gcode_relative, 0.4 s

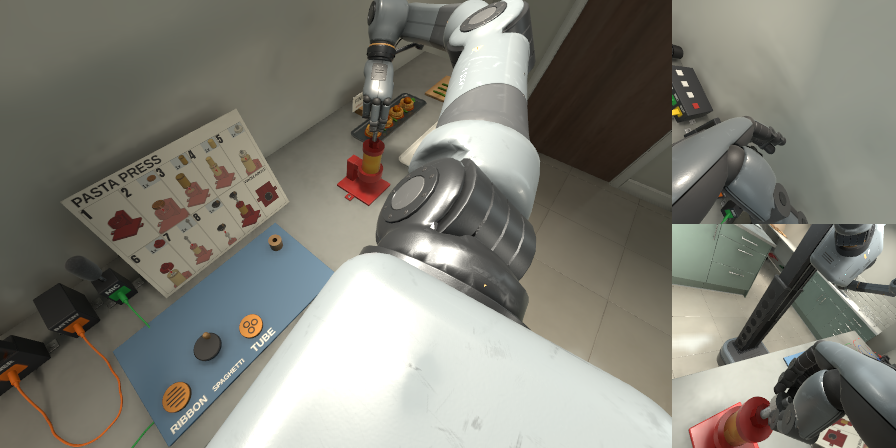R 344 -632 250, 1 0 -100, -41 91 0, 19, tips 16 28 124, 25 62 125, 6 64 124, -13 40 62. L 475 281 495, 50 -87 4, -82 -45 36, 96, tips 17 13 122, 29 -106 123, 6 -107 125, -18 -107 121. Base. Head -56 55. Camera 90 -60 682, 32 -47 -82, -83 -56 0

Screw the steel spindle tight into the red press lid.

T1 G91 G1 X0.8 Y0.9 Z-0.9 A0.2 B-0.1 C-33.1 S3.8
T1 M100 (thumb) 0.0 3.3 -1.1
T1 M100 (index) 0.0 -1.2 -0.1
T1 M100 (middle) 0.0 -1.2 -0.4
T1 M100 (ring) -0.1 0.5 -2.8
